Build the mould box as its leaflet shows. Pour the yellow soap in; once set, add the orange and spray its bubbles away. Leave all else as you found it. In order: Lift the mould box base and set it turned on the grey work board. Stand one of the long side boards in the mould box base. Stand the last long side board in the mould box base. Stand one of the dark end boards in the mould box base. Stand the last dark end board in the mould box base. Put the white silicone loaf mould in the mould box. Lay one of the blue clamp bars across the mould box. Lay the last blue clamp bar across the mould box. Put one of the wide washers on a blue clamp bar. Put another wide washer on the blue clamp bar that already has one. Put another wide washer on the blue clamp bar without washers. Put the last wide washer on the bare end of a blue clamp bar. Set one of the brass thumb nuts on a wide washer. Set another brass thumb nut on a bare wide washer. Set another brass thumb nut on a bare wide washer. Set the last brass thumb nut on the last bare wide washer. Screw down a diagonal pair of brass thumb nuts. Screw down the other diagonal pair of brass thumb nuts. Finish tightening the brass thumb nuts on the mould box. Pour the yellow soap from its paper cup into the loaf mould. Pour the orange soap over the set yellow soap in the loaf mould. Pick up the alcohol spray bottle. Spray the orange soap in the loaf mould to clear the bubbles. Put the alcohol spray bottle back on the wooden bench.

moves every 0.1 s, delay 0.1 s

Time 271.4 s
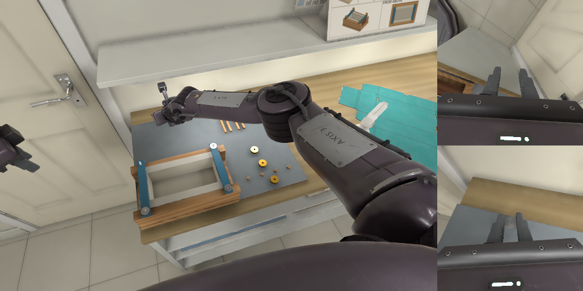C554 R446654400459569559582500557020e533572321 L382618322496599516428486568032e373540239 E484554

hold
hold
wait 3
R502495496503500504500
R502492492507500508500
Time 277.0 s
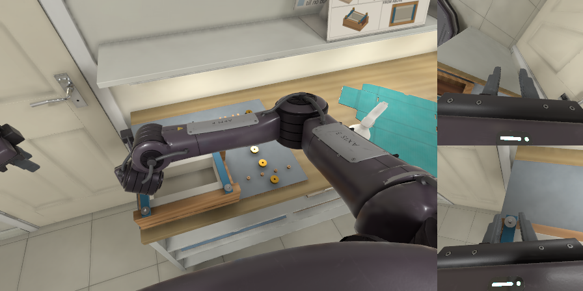C554 R442636336463570561585500552030e541578321 L382618323496599516428486568032e374540239 E484554

R513485487499500501500
R520488490496500501508
R529492496493500502500
R538496500491500503500
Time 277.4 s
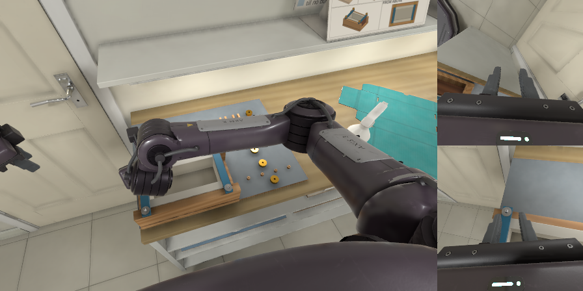C554 R449631331461572558585504553030e545581321 L382618323496599516428486568032e374540239 E484554

R545497504491500503500
R549497506491500502500
R550498507491501500500
R549500508492501499500
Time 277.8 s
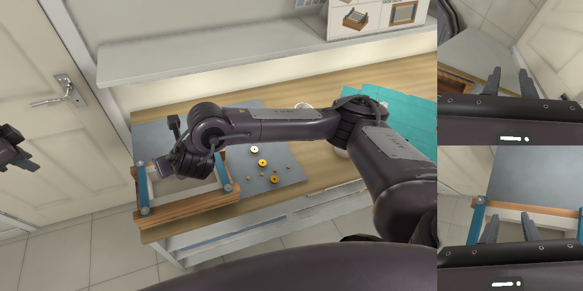C554 R468630333458578548585514551038e567579321 L382618323496599516428486568032e373540239 E484554

R549501509492501499500
R550502510492502498500
R550504511493502497500
R550507511493502496500
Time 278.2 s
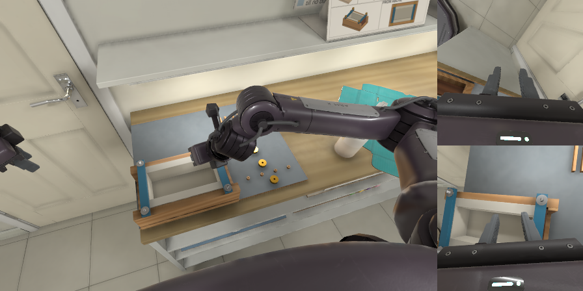C554 R490631338462584539586518547038e589575314 L381618323496599516428486568032e373540239 E484554

R550510511493502495500e531485481
R550513510493503494500
R549516509494504493500
R548520507494504491500
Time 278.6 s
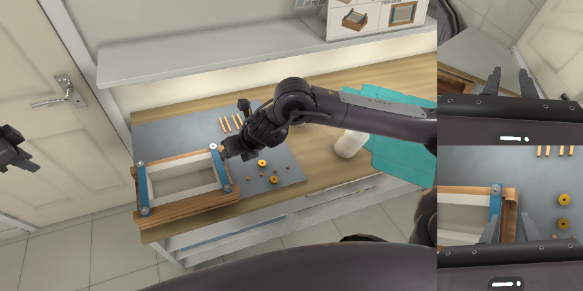C554 R511636342470590531589516542038e604569305 L381619323496599516428486568032e373541239 E484554

R548522506495504490500
R544523505496503491500
R539523503497503492500
R531519502499503493500
